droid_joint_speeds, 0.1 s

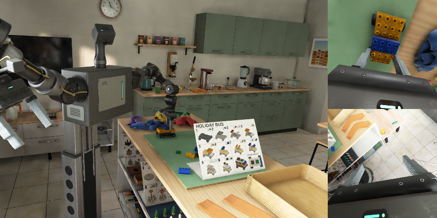R joints -6 122 1 67 -64 54 68, 455 -675 489, 49 27 -83, 40 -91 -6, 110. L joints 74 108 -106 118 -61 -9 145, 178 603 88, 0 0 -100, -76 66 0, 62. Torso joints 837. Base. Camera 975 -1013 702, -45 85 -26, 88 48 5

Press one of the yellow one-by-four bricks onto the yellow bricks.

[0.00, 0.00, -0.02, -0.02, 0.00, 0.02, -0.02, 0.00, 0.00, 0.04, 0.10, 0.06, -0.10, 0.01, 0.03, 0.52, -0.001, 0.000, 0.000, 0.00]
